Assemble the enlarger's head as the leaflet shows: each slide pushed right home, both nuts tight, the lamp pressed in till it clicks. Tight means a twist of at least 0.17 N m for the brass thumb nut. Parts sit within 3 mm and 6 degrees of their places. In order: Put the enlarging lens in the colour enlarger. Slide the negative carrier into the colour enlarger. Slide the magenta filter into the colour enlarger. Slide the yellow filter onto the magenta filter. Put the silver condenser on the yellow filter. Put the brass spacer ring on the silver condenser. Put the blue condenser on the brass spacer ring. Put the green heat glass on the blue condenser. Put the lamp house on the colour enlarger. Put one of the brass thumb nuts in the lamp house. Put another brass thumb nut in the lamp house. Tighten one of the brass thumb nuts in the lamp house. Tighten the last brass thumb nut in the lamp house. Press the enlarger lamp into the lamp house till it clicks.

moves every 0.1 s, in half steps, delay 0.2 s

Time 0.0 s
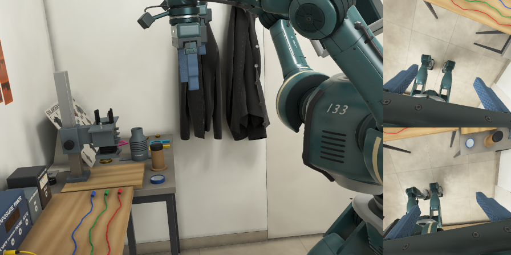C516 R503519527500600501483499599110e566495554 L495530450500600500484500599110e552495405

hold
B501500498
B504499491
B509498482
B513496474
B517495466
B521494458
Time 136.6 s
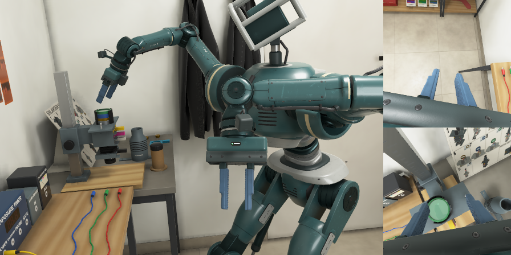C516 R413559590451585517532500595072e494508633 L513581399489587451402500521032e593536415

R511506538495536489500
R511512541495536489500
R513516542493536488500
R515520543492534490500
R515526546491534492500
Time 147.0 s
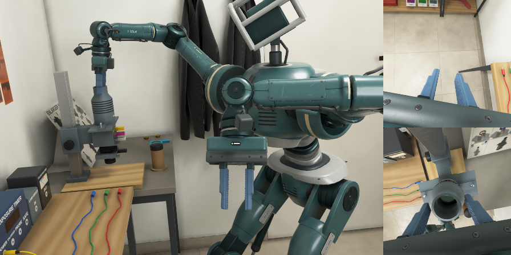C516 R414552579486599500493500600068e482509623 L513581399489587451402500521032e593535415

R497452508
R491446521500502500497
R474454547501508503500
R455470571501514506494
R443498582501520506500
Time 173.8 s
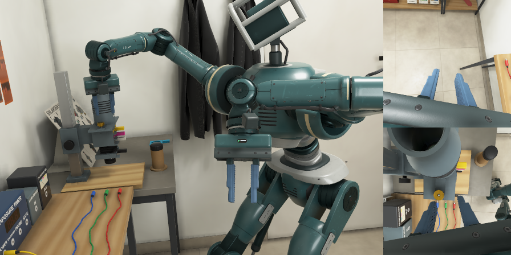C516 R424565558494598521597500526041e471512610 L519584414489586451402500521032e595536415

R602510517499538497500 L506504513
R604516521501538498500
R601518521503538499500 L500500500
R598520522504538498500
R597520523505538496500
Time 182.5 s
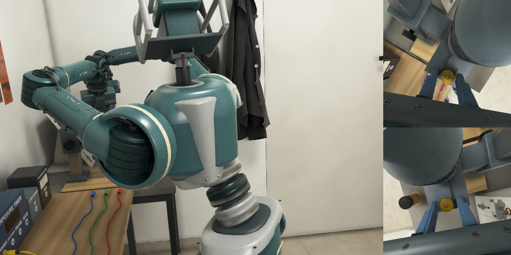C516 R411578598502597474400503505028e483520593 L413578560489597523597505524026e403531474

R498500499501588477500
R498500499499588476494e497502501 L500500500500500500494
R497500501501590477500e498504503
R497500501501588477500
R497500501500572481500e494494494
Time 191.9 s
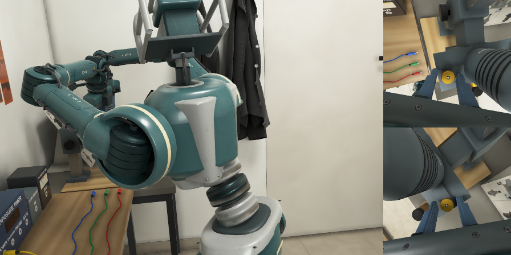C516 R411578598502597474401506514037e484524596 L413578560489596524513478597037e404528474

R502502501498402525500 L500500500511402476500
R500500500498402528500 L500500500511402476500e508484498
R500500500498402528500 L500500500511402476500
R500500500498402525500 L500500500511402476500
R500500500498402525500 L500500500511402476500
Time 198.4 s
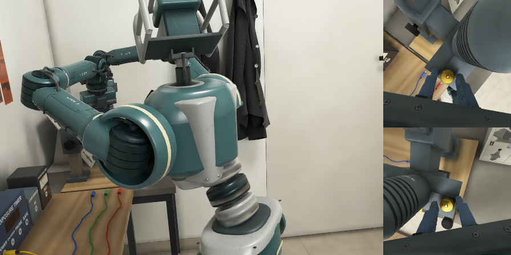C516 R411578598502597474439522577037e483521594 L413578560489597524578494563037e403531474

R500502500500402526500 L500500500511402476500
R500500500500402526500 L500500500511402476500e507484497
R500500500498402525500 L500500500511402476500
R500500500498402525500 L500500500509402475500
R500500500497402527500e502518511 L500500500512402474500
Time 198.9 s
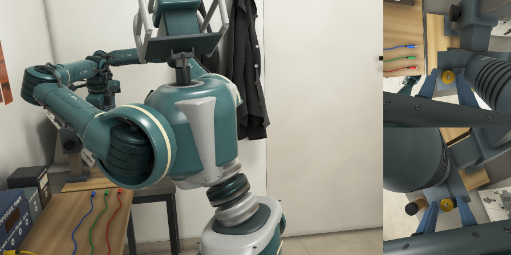C516 R411578598503597474401499486037e484525597 L413578560489597524484475595037e405527473

R500500500497402527500 L500500500511402476500
R500500500500402526500 L500500500511402476500
R500500500500402526500 L500500500511402476500
R500500500497402527500 L500500500511402476500e511482498
R500500500497402527500 L500500500511402476500
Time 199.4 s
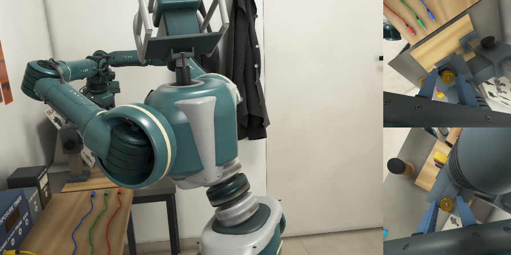C516 R411578598502597474456478413037e484529599 L413578560489596524410480538037e406524473

R500500500500402526500e499494497 L500500500511402476500
R498500499500402526500 L500500500509402475500
R498500499498402525500e499496497 L500500500511404476500
R502502501498402525500 L500500500511402476500
R500498500498402528500 L500500500511402476500
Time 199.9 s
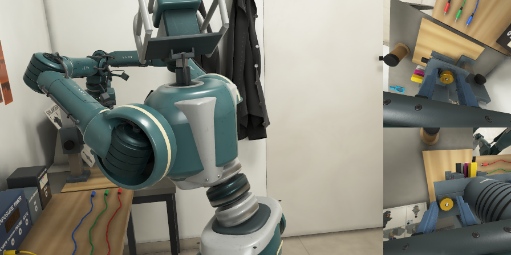C516 R411578598503597474541475412037e484529599 L413578560489596524410501456037e409520473

R500500500497402527500e501498498 L500500500511402476500
R500500500498402525500 L500500500511402476500
R500498500500402526500e498498499 L500498500511402476500
R500500500498402525500 L500500500511402476500e521478502
R500500500498402525500 L500500500511402476500
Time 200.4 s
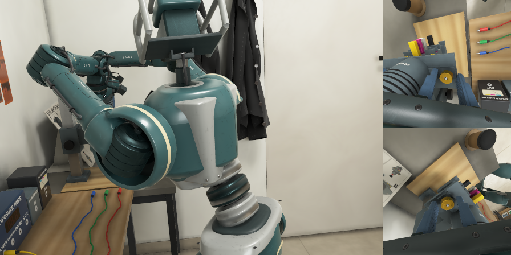C516 R411578598502597474600496494037e484529599 L413578560489596524495524403037e413515473

R500502500497402527500e501496498 L500500500509402475500
R500500500497402527500 L500500500509402475500
R500498500500406526500 L500500500511406476500
R500500500500422522500 L500500500510422481500
R500502500500442514500 L500500500507442486500
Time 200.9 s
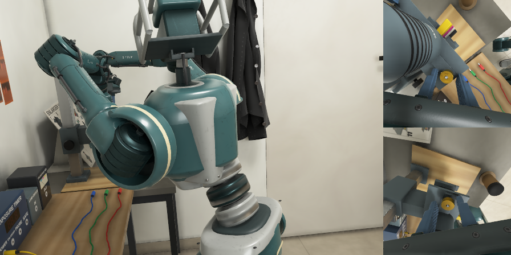C516 R411578598502597474565519574037e484530599 L413578560489596524578523441037e419510474

R500500500500468507500 L500500500503468492500
R500500500499488502500 L500500500
hold
hold
R500500500502524494482 L500500500497524505482
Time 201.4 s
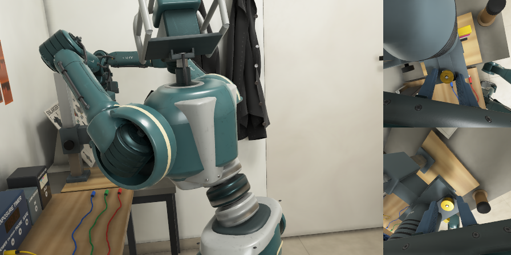C516 R411578598502596474546522586037e484531599 L413578560489596524589520459037e421509474

R500500500502550487500 L500500500494550513500
R500500500500574481500 L500500500492572519500
R500500500501590477500e502490497 L501500498490590522500
R498498499502596475500 L501500498490596522500
R498498499502598475500 L501500498489598524493
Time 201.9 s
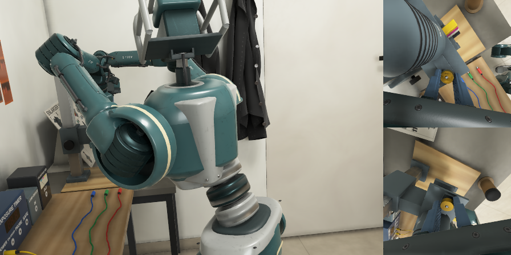C516 R411578598502596474590509542024e484529598 L413578560489597524545526414024e417512473

R498498499502598475493 L501500498489598524504
R498498499502598475500e500488493 L501500498489598524500
R498498499502600475500 L501500498489600524500
R498498499500600474500 L501500498489600524500e488512497
R498498499502598472500 L501500498489598524500
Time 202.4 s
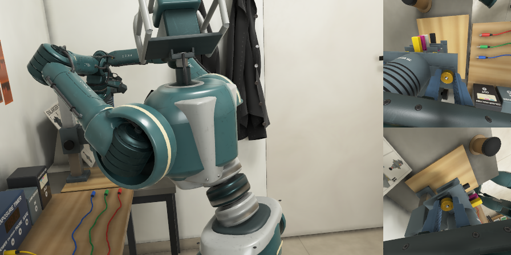C516 R411578598501597474591488460023e484525597 L413578560489596524460518410024e411517473

R498498499502598472500 L501500498489598524500
R498498499500598474500 L501500498489598524504
R500498500500598474500e496496495 L499500497490598522500
R500498500500598474500e498502499 L501500498489598524500
R500498500500600474500e499502502 L501502498490598527500
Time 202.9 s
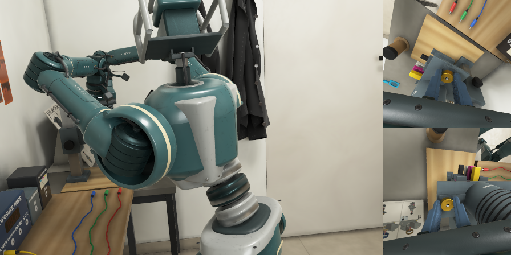C516 R411578598502597475517475405024e483520594 L413578560490596524402495480023e408521473

R500498500500600474500e497500501 L501502498490600527500
R498498499500598474500e498500499 L500500500490600527500
R499498497503598473500e498498499 L500500500488598526500
R499498497503598473500 L501500498490598527500
R499498497500598474500e499494494 L501500498491600525500
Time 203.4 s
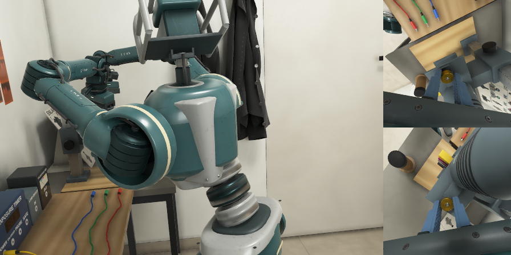C516 R411578598502597474427484433024e483520594 L413578560490597523430476568024e406525473

R499498497500598474500e501500498 L501500498489600524500
R498500499502598475500e500500500 L501500498489598524500
R498500499502598475500e500500500 L501500498489598524500
R498500499500598474500e498500499 L501500498489598524500
R498498499502600472500e497500498 L501500498489598524500
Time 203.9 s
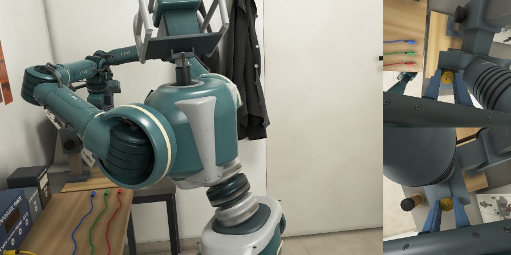C516 R411578598502597474405509529023e483520593 L413578560489596524530480593024e404529474

R498498499502600472500e496502499 L501500498489598524500
R498500499500596474500e497502501 L501500498489596524500
R498500499500580478500 L501500498490580519500
R498500499499558483500e496504499 L501500498493558514500
R498500499498532492500 L499500497497532508500
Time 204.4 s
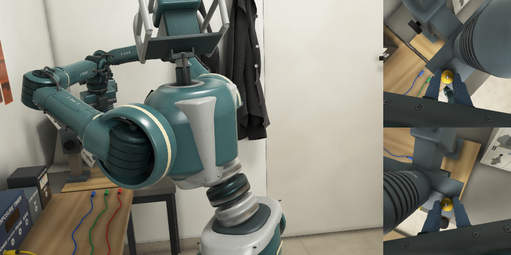C516 R411578598502597474458524587024e483519592 L413578560489596524589499545023e403531474

hold
hold
R498500499498476506513 L501500498501478496514
R498500499498450513500 L501500498503450488500
R500502500500428519500 L498500499507426483500
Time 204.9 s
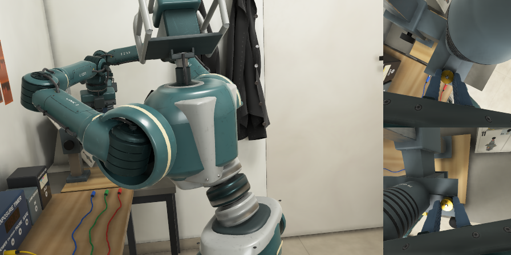C516 R411578598502597474465525590029e483520593 L413578560489596524593501537027e403532474

R502500501499410523500 L498500499510410478500
R501500498498402525500e505520515 L500500500511404476500e507484497
R500500500498402525500 L500500500511402476500
R502500501498402525500 L502500501511402476500
R500500500498402528500 L500500500511402476500
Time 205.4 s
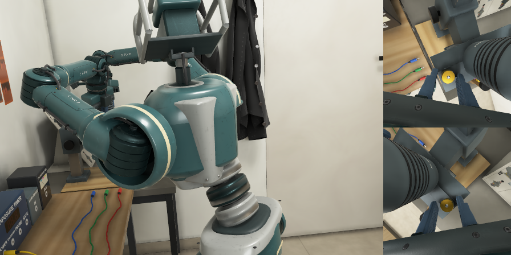C516 R411578598503597474406511533037e483524596 L413578560489596524533481592037e404529474

R500500500498402528500e504518512 L500500500509402475500
R500502500498402525500 L500500500509402475500
R500502500498402525500 L499500502511402476500
R500500500500402526500 L500500500511402476500
R500498500498402528500 L501500498511402476500
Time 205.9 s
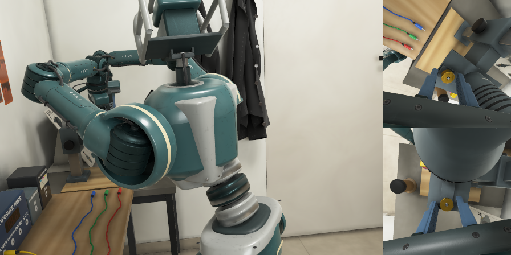C516 R411578598502597474425485436037e484528598 L413578560489597524433475570037e406526474

R500500500497402527500 L500500500511402476500
R500502500498402525500 L499500502511402476500e511482498
R500500500500402526500e501496498 L500500500511402476500
R500500500498402525500 L500498500511402476500
R498498499498402525500e499496497 L501500498511402476500
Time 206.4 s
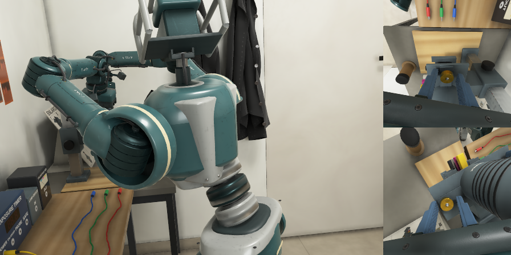C516 R411578598502597474513474404037e484529599 L413578560489596524402493484037e408522473

R500502500497402527500 L500500500511402476500
R500498500498402528500 L500500500511402476500
R500500500500402526500e501496498 L500500500511402476500
R500500500498402525500 L500500500509402475500
R500500500498402525500e499498497 L500500500511402476500
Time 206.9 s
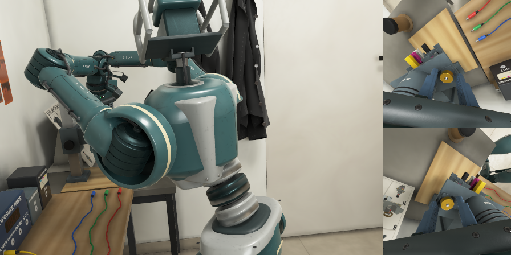C516 R411578598502597474584485448037e484529599 L413578560489596524448515416037e411517473

R500502500498402525500 L500500500511402476500
R498498499498402528500 L500500500511402476500
R500500500497402527500e503498499 L498500499511402476500e522478503
R502500501498402525500 L500500500511402476500
R500498500500406526500 L500500500511406476500
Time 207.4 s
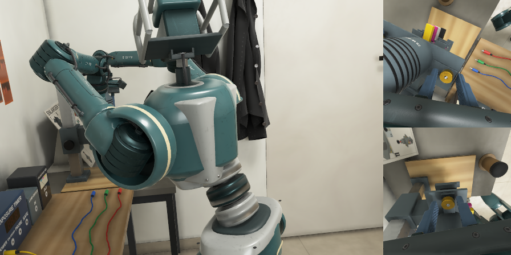C516 R411578598502596474588511547037e484529599 L413578560488596524549526417037e416512473

R500502500498422521500 L500500500509422479500
R500502500500442514500 L500500500505442484500
R498500499499468509500 L500500500503468492500
R500500500
R502500501500498500500
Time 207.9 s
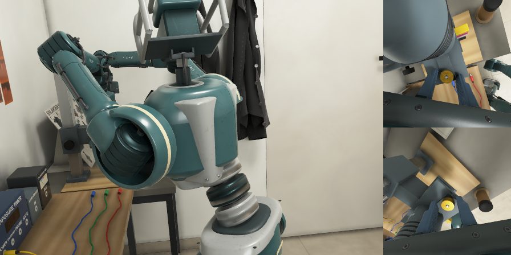C516 R411578598502597474548522585037e484531599 L413578560489596524588521457037e420509474

hold
hold
R500500500500524493482 L500500500497522505482
R500500500502550487500 L500500500495548511500
R498500499502572482500 L498500499493572517500
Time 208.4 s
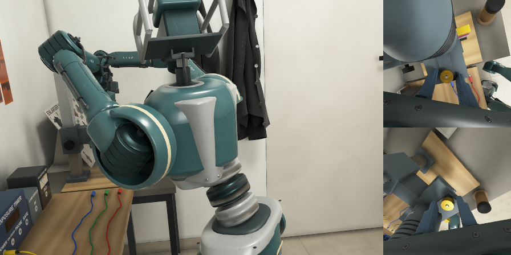C516 R411578598502596474554521582034e484530599 L413578560489597523585522451032e420510474

R498498499501588477500 L501500498490590522500
R498498499500596474500e499492494 L501500498489598524500
R498498499502598475500 L501500498489600524493
R499498497502598475494 L501500498491598525500
R499498497502598475500 L501500498491598525500
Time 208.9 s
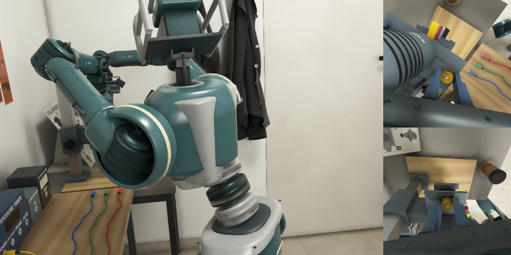C516 R411578598503597474599501515023e484527598 L413578560489597524516525404024e414514473

R499498497500598474500 L501500498489598524500
R498498499502598472500 L501500498489598524500
R498500499502598472500e495488489 L501500498489598524500
R498500499500598474500 L501500498489598524500
R498500499500598474500 L501502498489598524500e493510500
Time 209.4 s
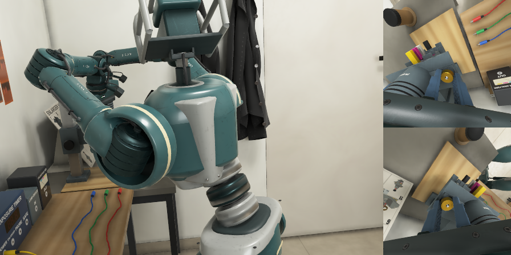C516 R411578598502597475561479423024e484522595 L413578560489596524421506439023e409519473

R498500499502598472500e494494494 L501502498489598524500
R498500499500598474500 L499500497488598526500
R498500499500598474500e501500498 L499500497488600526500
R498500499502598475500e499504502 L501500498488600526500
R499500497500598474500e501504503 L501500498490598527500
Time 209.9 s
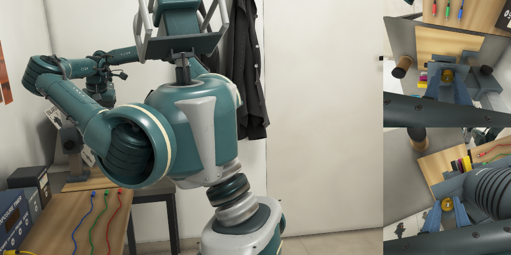C516 R411578598502597474478475406024e483520593 L413578560490597524403485519023e407523473

R499498497500600474500e500500500 L501500498490598527500
R499498497500598474500e500500500 L501500498491598525500
R499498497502598475500e500500500 L501500498491598525500
R499500497502598475500 L501500498489598524500
R498500499500598474500e498494496 L501500498488598526500
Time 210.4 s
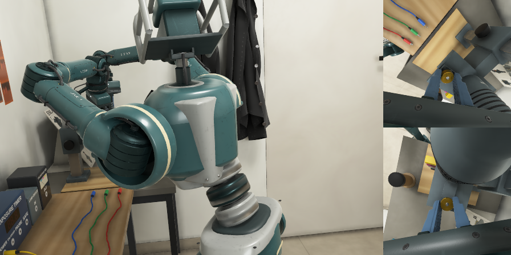C516 R411578598502597474404495474023e483520593 L413578560489596524473474593024e405527473

R498500499500598474500e497500501 L501500498489600524500
R498498499502598472500e498500499 L501500498489600524500
R499498497502594472500e497500498 L501500498489598524500
R498498499500578478500e497502498 L501500498489598524500
R498498499501560484500 L501500498489596524500
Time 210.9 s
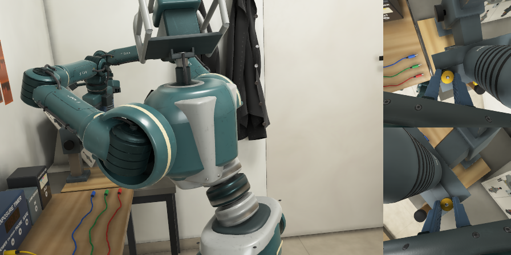C516 R411578598502597474417516553024e483519593 L413578560489596524556486581023e404530474

R498500499499534490500e497502501 L501500498491580521500
L501500498493558514500
L500500500494532508500
hold
hold
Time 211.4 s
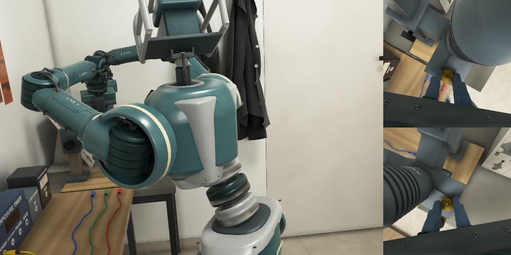C516 R411578598502597474437521575024e483519593 L413578560489597524595503531023e403532474

R498500499498476506513 L500500500503476495514
R498500499498450513500 L500500500505450489500
R498500499498426521500 L498500499507428483500
R502500501499410523500 L500500500510412478500
R503500499498404525500e502522516 L500500500511404476500
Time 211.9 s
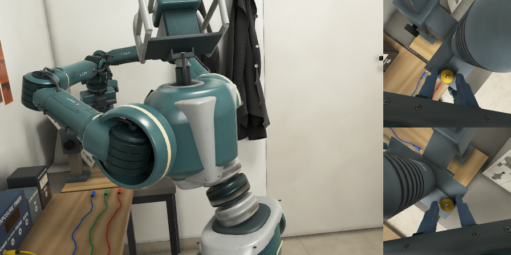C516 R411578598502597474414515549037e483521594 L413578560489597523579494561037e403531474

R500500500498402525500 L498500499511402476500
R500500500498402525500 L500500500511402476500e507484497
R498500499497402527500 L500500500511402476500
R500500500498402528500 L500498500511402476500
R502500501500402526500 L500500500511402476500
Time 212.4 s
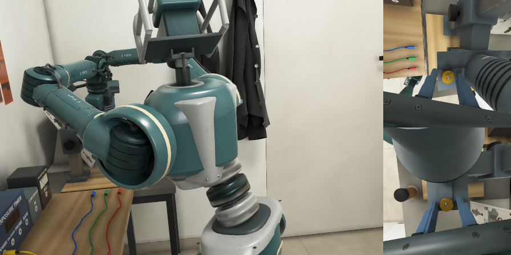C516 R411578598502596474414489451037e484526597 L413578560489596524486475596037e405528474

R500500500500402526500e501518510 L500500500511402476500
R498500499498402525500 L500500500509402475500
R500502500498402525500 L500500500509402475500
R500500500497402527500e502500501 L500500500511402476500
R500500500497402527500 L500500500511402476500
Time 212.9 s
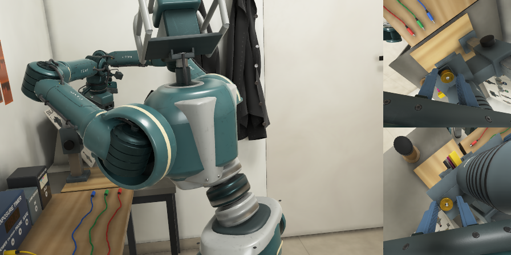C516 R411578598503597474484475404037e484529599 L413578560489597523415479549037e406525473

R500500500500402526500e500498500 L501500498511402476500
R500500500500404526500 L500502500511402476500
R500498500497402527500e500498500 L502500501511402476500e513480499
R500500500498402525500 L500500500511402476500
R500500500500402526500 L500498500511402476500
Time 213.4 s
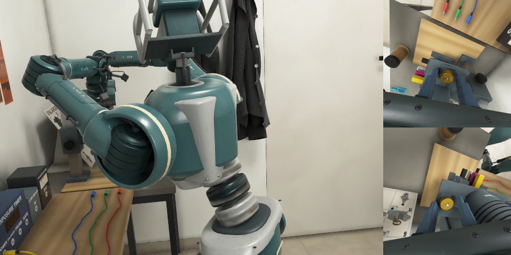C516 R411578598502597474579482441037e484529599 L413578560489596524414503449037e408521473

R500502500498402525500e501498498 L500500500511402476500
R500500500498402525500 L500500500511402476500
R500498500497402527500 L500500500509402475500
R500500500498406525500e500500500 L500500500509402475500
R499502502498422521500 L500500500511402476500
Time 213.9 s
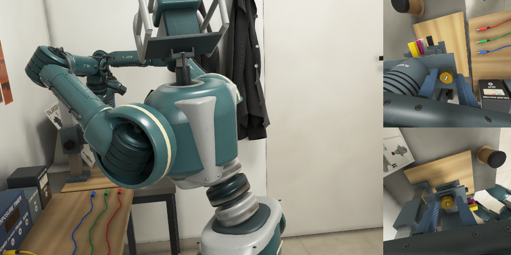C516 R411578598502597474598504521037e484530599 L413578560489596524483522404037e412516473

R498500499499440516500 L500500500511402476500e523478501
R500500500499468509500 L500500500511402476500
R502500501501490503500 L500500500510406478500
L500500500509422479500
L500500500505442484500
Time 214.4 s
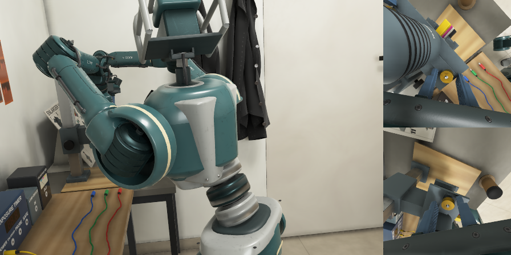C516 R411578598502597474577515562037e484530599 L413578560489596524576524439037e418511473

L498500499503468492500
hold
hold
L500500500500500500500
hold
R500500500501504498476 L500500500499504502476
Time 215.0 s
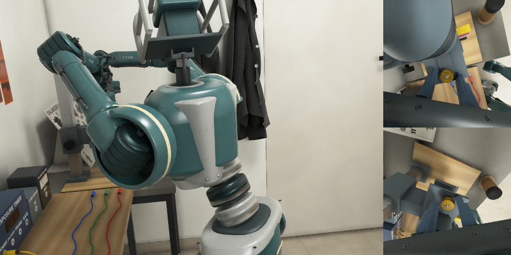C516 R411578598502597474577515562037e484530599 L413578560489596524588521457037e419509474

R500500500500522493500 L500500500498524506500
R500500500501546488500 L500500500495548511500
R498500499502572482500 L500500500492572516500
R499500497501590477500 L502500501490590522500
R499500497501596477500 L502500501491598525500
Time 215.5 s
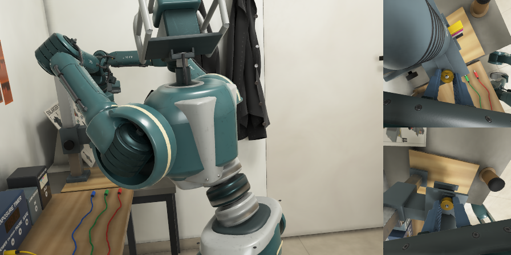C516 R411578598502597475597504524023e484528598 L413578560489597524559525423024e417512473

R499498497502598475500 L503500499491600525500
R499498497500598474500 L501500498489598524500
R498498499500598471500e492490490 L501500498489598524500
R498498499500598471500 L501500498489600524500
R498500499500598471500 L501500498489600524500
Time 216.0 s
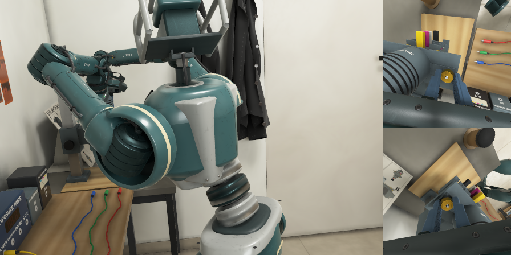C516 R411578598501597475581484444023e484524596 L413578560489596524476521405024e412517473

R498500499500598474500 L501500498489600524500
R498500499500598474500 L502500497489600524500
R499500497500598474500e495498497 L502500497489598524500e491510499
R499500497500598474500 L502502497489598524500
R499500497500598474500e496496495 L499500497488600526500
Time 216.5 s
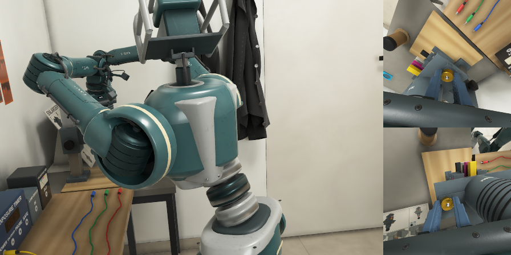C516 R411578598502597475489475404024e483520593 L413578560490596525404496474022e408521473

R499500497500594474500e497498498 L499500497487600527500
R499500497499572480500 L499502497488600528500
R499500497499548487500e499502502 L499502497490600527500
R499502497499524494500 L499502497490598527500
L499502497490594527500
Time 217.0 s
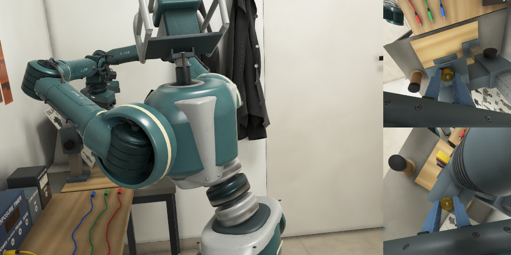C516 R411578598503597475429484431024e482519593 L414578560491597524427477564023e405526473

L498502499494572520500
R499502497497502501500 L498502499496546514500
L498502499497524508500
hold
hold
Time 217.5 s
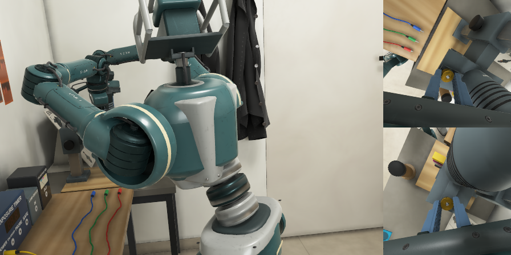C516 R411578598503597475428484432024e482519593 L413578560489597523467474591023e405527474

R499502497499526494500
R499502497499546490500e502502501
R499502497498534492500
hold
hold
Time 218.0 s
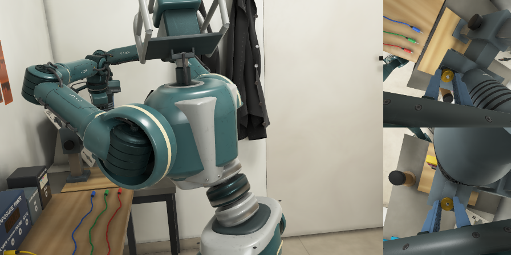C516 R411577598503597475415489449024e483519592 L413578560489597523467474591023e405528474

R498504499499500502515 L498502499500502500516
hold
L500502500502500501500
hold
hold
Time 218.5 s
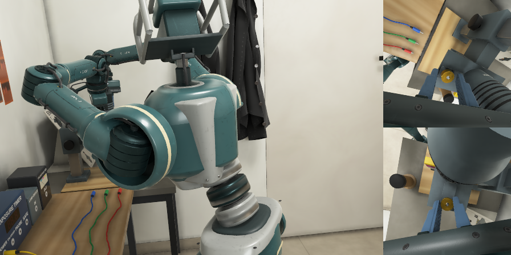C516 R411577598503597474414489450024e483519592 L413578560489597524468474591039e405528474

hold
hold
hold
hold
hold
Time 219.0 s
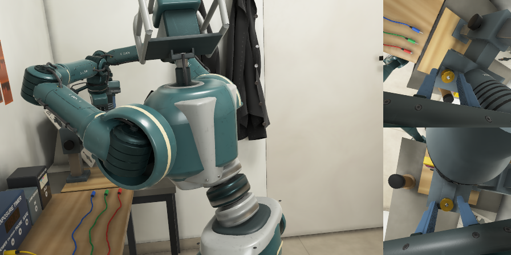C516 R411578598502597474414488450039e483520593 L413578560489596524468474591039e405528474

R499486504 L501486496
R502470508e500498500 L501472491
R511458512e509496504 L502460479
R527458518500502500508 L500456464496500499500
R553466521499506497500 L489474437491500499500
R577480517501506496520 L475500414487500498500e471488438
